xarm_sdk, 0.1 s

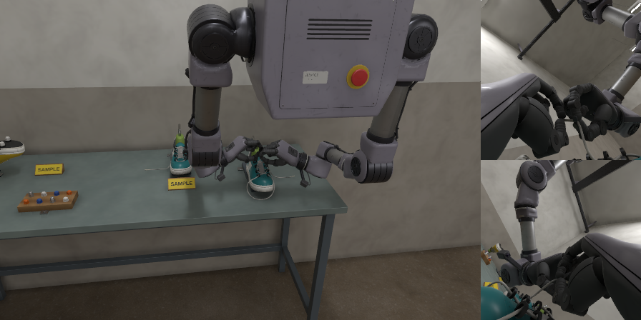R 411 13 941, 48 82 -31, -22 45 86, 0, tips 16 39 109, 21 51 111, 5 45 65, -12 42 57, -28 39 52. L 428 4 956, 8 -97 -24, 6 25 -97, 0, tips 15 -38 108, 21 -51 109, 5 -44 66, -12 -42 59, -28 -39 53. Base. Camera -737 297 1496, 89 -16 -43, -17 -99 3
right.set_servo_cartesian([411.1, 13.5, 941.4, 109.7, 23.4, 157.5])
right.set_gripper_position(0)
right.move_thumb(15.8, 39.1, 109.1)
right.move_index(21.2, 50.9, 110.5)
right.move_middle(5.0, 44.7, 64.6)
right.move_ring(-11.7, 42.2, 56.9)
right.move_little(-27.6, 39.5, 52.5)
left.set_servo_cartesian([428.1, 3.5, 956.0, -104.2, 4.2, -176.5])
left.set_gripper_position(0)
left.move_thumb(14.9, -37.7, 107.8)
left.move_index(21.2, -51.4, 109.4)
left.move_middle(5.0, -43.7, 65.7)
left.move_ring(-11.6, -41.5, 58.8)
left.move_little(-27.5, -39.4, 52.6)
base.move(0.0, 0.0, 0.0)

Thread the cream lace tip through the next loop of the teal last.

right.set_servo_cartesian([411.1, 13.2, 941.7, 109.7, 23.4, 157.5])
right.move_thumb(16.6, 44.2, 106.6)
right.move_index(21.2, 45.3, 106.9)
right.move_middle(5.0, 44.8, 64.6)
right.move_ring(-11.5, 41.5, 57.5)
right.move_little(-27.2, 38.8, 53.2)
left.move_thumb(14.9, -32.7, 107.8)
left.move_index(21.3, -56.4, 109.4)
left.move_middle(5.0, -43.7, 66.7)
left.move_ring(-11.6, -41.5, 59.8)
left.move_little(-27.6, -39.4, 53.6)
